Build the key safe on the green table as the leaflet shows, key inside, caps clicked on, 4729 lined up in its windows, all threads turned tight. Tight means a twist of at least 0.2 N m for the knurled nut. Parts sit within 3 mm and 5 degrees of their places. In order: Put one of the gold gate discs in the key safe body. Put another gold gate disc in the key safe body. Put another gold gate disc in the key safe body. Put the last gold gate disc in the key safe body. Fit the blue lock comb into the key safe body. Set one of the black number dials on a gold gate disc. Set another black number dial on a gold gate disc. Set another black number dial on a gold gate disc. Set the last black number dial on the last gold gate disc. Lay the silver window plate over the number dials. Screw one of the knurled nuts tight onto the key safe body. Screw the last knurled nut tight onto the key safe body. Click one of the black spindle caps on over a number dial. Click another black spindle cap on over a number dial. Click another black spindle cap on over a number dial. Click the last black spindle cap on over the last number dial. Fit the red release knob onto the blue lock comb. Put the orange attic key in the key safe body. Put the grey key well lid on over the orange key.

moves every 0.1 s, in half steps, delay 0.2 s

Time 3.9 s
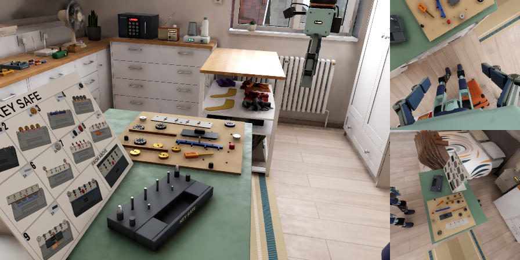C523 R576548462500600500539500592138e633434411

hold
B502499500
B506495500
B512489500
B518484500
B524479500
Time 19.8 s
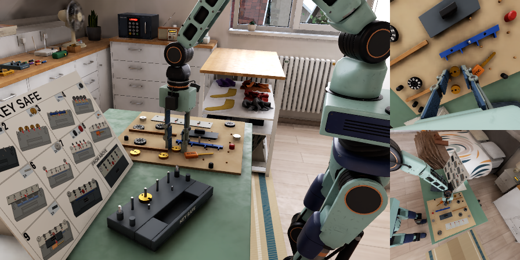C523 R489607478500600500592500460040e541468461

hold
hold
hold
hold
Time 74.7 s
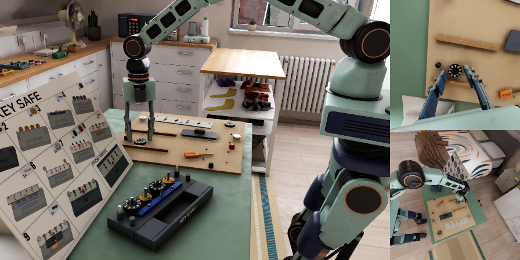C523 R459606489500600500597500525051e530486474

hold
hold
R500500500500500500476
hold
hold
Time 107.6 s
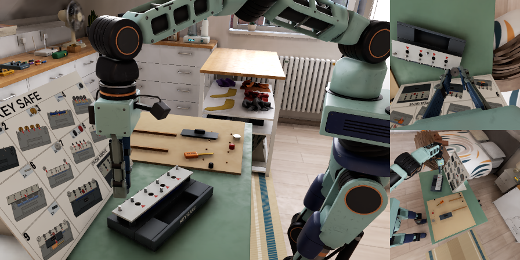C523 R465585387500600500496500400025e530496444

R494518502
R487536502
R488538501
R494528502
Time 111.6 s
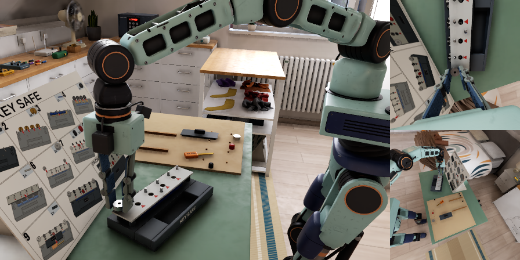C523 R463595387501600500595499469025e537499427

hold
R501498497500500500500
hold
hold
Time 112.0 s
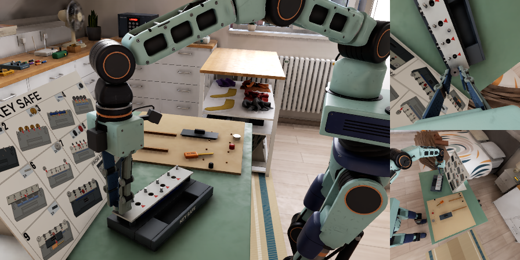C523 R463595387500600499576500435025e538498426

R501498497500498500510
R501498497500498500508
hold
hold
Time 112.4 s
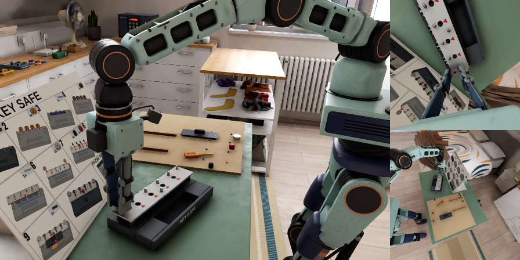C523 R463595387500600499576500435026e538498426

R501500502500492500500
R501500502500452500500
R500500500500410500500
R499502503502392499500
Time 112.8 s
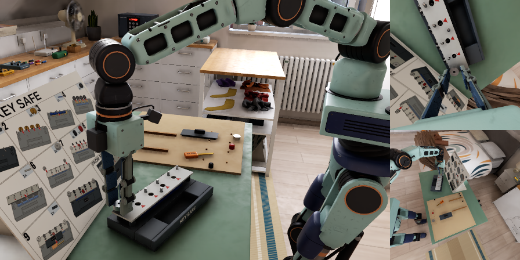C523 R463595387500600499577500437033e538498426

R499502503502388499500e488506518
R498502501500386500500
R500500500500386500500
R500500500500388500500
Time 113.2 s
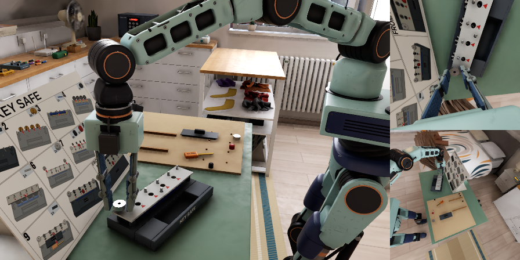C523 R464595387500600500600500506033e536499428

R500500500500388500500
R498500501502386499500
R500500500502386499500
R500500500500388500500
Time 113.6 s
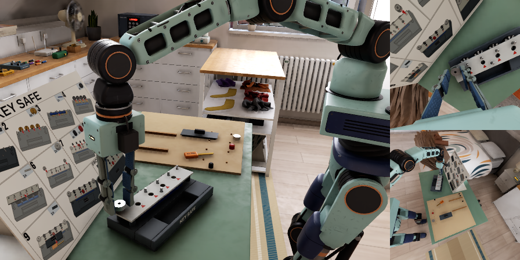C523 R463595387500600500562500578033e535499431

R501502502500390500500
R500500500502388499500
R500500500502386499500
R499500503500388500500
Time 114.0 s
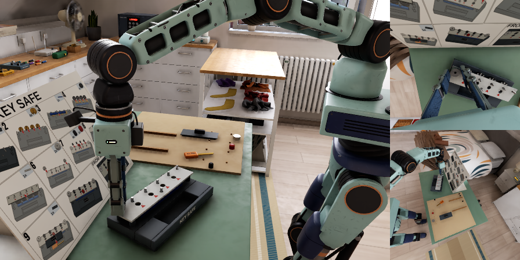C523 R463595387500600500482500598033e533499434

R501500502500388500500
R500500500502386499500
R500502500502388499500
R500502500500388500500e490508517
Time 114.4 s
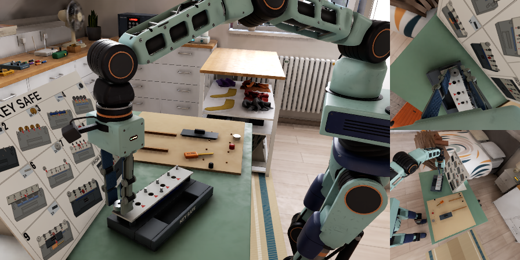C523 R463595387499600500414500551033e532500436

R500500500500388500500
R500500500502388499500
R500500500502386499500
R500500500500388500500
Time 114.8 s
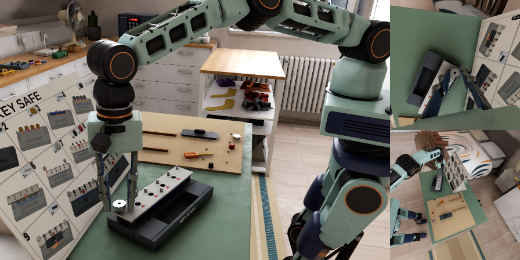C523 R463595387499600500404499471033e531501439

R500500500500388500500
R500500500500388500500
R500502500502394499481
R500500500502436499500
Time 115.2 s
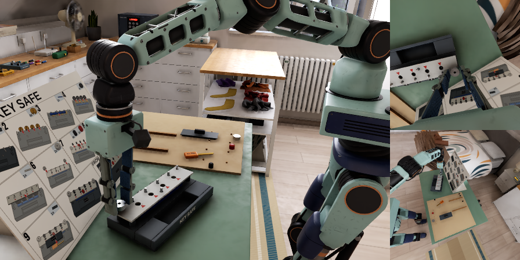C523 R463595387499600500459500409033e530503441

R502500499500478500500
hold
hold
hold
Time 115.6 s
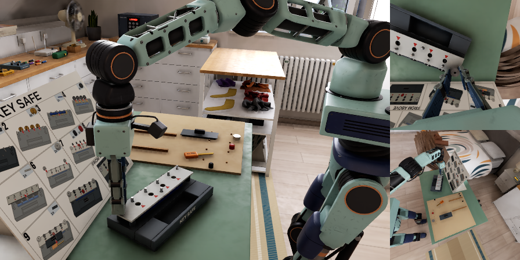C523 R464595387500600500508500400025e529504442

R500500500500508500500
R500500500500546500500
R499500498498588501500
R499500498498608501500
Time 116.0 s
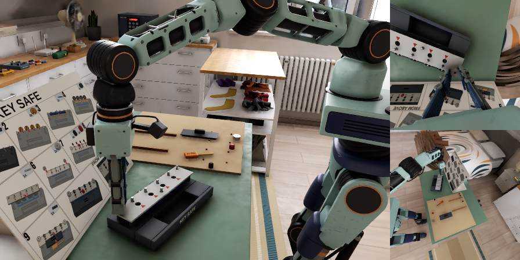C523 R464595387499600500506500400025e529504442

R499500498498614501500
R499500498498614501500e502496496
R499498498498612501500
R499498498498614501500
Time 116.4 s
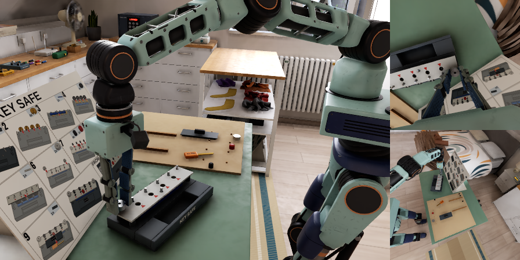C523 R464595387500600500446500416025e530502440

R499498498499612503500
R499498498499612503500
R499498498499612503500
R499498498499612503500
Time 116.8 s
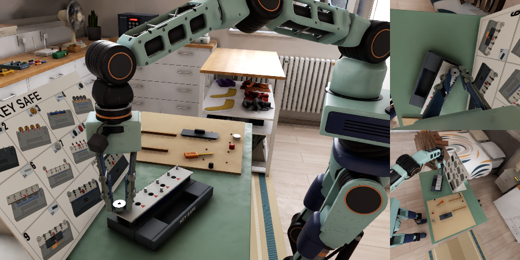C523 R463595387500600500400500495025e531502438

R499498498499614503500
R499498498499614503500
R499498498499612503500
R501498497501614502500
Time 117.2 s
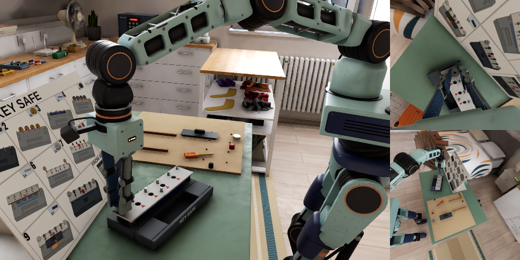C523 R463595387500600500430500572025e532501436

R501498497501614502500
R501498497500612500500
R501496497500612500500
R501496497499614503500
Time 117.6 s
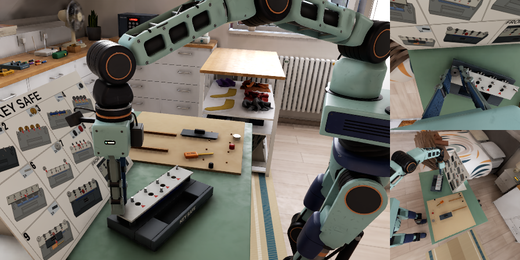C523 R463596387500600500508500600025e534499433

R501496497499612503500
R501496497500612500500
R501496497498612501500
R501496497498612501500e505494494
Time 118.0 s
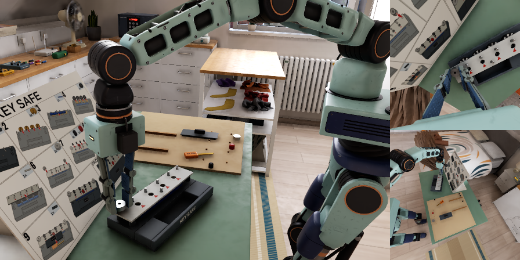C523 R463596387500600500580500560025e535499430

R501496497498612501500
R501496497498614501500
R499496496498606501500
R499496496500564500500
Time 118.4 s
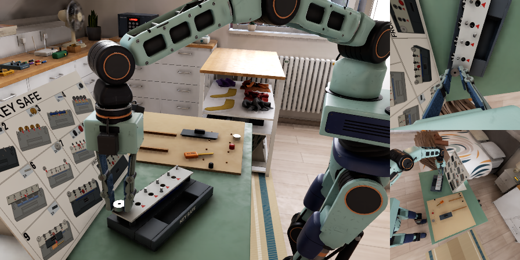C523 R463596387500600500598500481025e537498428

R499496496500522500500
hold
R501496497499500503500
hold
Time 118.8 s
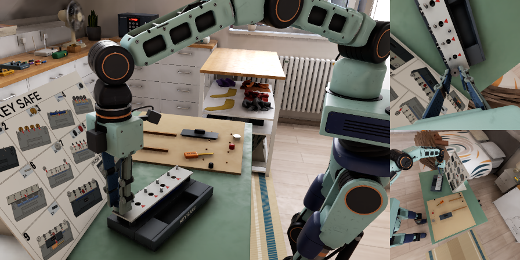C523 R463596387501600500576499435025e537499426

hold
R499496496500498500510
R499496496500498500508
hold
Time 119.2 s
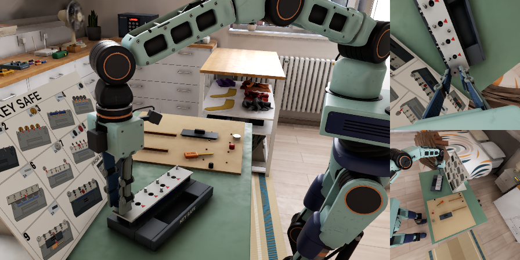C523 R463596387500600500576500435025e538498426

hold
R501502502500492500500
R501500502500452500500
R501500502500410500500
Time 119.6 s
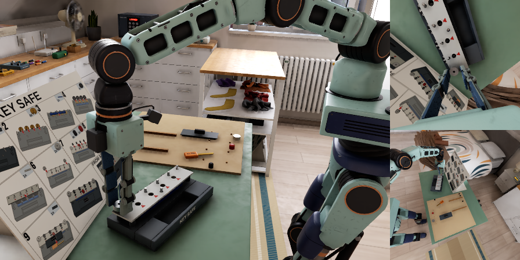C523 R463595387500600500576500435033e538499426

R499500503500392500500
R498502501502388499500
R500500500502386499500
R500502500500386500500
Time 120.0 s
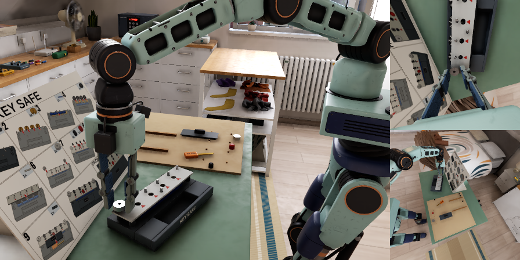C523 R463595387500600499599500484033e537498428

R499500503500386500500
R500500500500388500500
R500500500502388499500
R500500500502386499500
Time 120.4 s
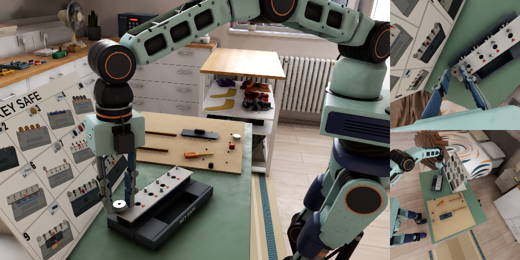C523 R463595387500600500577500564033e535499430

R500500500500386500500
R500500500500388500500
R500500500502388499500
R500500500502386499500e489510515
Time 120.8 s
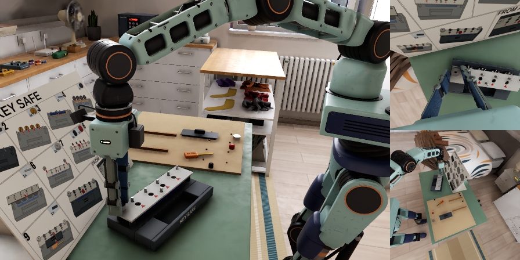C523 R463595387500600500513500599033e534499433

R501502502502386499500
R499500503500388500500
R500500500500388500500
R500500500502388499500
